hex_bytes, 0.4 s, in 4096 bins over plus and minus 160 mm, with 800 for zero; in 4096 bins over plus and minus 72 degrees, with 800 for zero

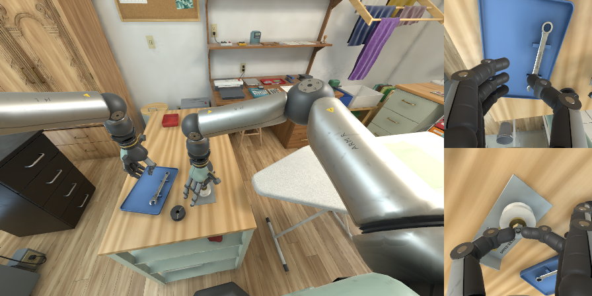R -76 547 371, 0 100 0, -64 0 -77, 7, tips 0 -13 129, 23 84 143, 0 12 131, -23 79 144. L -325 499 409, 2 100 -1, 100 -2 -10, 25, tips 0 23 145, 23 -21 146, 0 -21 147, -23 -21 147. Base. Head -11 42. Camera 606, 0 67 75, 100 0 0

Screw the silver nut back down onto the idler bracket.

8007FB802803801D29FFF800800800800800800800800800800800800800800800800800800CB2800800800800800800800800800800800800800800800800800
